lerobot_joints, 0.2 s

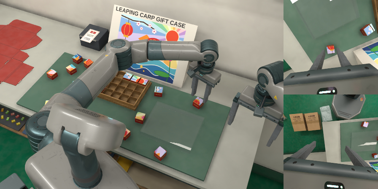R joints 104 35 -84 102 -75 101 -118, 579 -161 1051, -1 0 -100, -12 99 0, 128. L joints 85 23 -83 75 84 -94 55, 717 132 875, 0 0 -100, -6 100 0, 50. Torso joints 630. Base. Camera -91 -339 1921, 46 47 -75, 71 -70 -1
{"right_j1.pos": 104.0, "right_j2.pos": 34.8, "right_j3.pos": -83.8, "right_j4.pos": 102.1, "right_j5.pos": -75.5, "right_j6.pos": 101.3, "right_j7.pos": -117.6, "right_grip.pos": 100, "left_j1.pos": 85.3, "left_j2.pos": 22.6, "left_j3.pos": -82.7, "left_j4.pos": 74.5, "left_j5.pos": 84.1, "left_j6.pos": -94.1, "left_j7.pos": 54.8, "left_grip.pos": 39, "t1.pos": 629.9, "forward.pos": 0.0, "left.pos": 0.0, "turn_left.pos": 0.0}

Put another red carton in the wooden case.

{"right_j1.pos": 104.0, "right_j2.pos": 34.8, "right_j3.pos": -83.8, "right_j4.pos": 102.1, "right_j5.pos": -75.5, "right_j6.pos": 101.3, "right_j7.pos": -117.6, "right_grip.pos": 100, "left_j1.pos": 85.1, "left_j2.pos": 22.6, "left_j3.pos": -82.9, "left_j4.pos": 74.5, "left_j5.pos": 83.9, "left_j6.pos": -93.8, "left_j7.pos": 54.8, "left_grip.pos": 39, "t1.pos": 630.0, "forward.pos": 0.1, "left.pos": -0.2, "turn_left.pos": 0.0}
